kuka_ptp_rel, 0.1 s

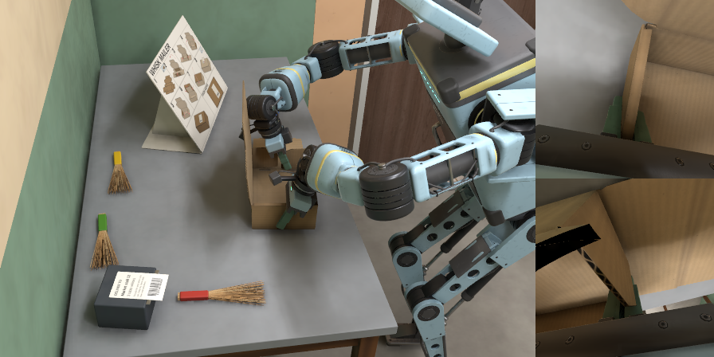R joints 97 25 -81 77 -90 99 -124, 493 -138 22, -39 2 -92, -6 -100 0, 3. L joints 116 30 -112 106 56 -65 84, 535 118 23, 40 -2 -92, -8 -100 -2, 10. Torso joints 385. Base. Camera 691 1309 1062, -8 -80 -60, -100 8 2

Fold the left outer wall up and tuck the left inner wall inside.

R: GRIP(0.0)
L: PTP_REL {A1 -0.07, A2 -0.01, A3 -0.01, A4 -0.03, A5 -0.08, A6 0.02, A7 0.03}
L: GRIP(7.3)
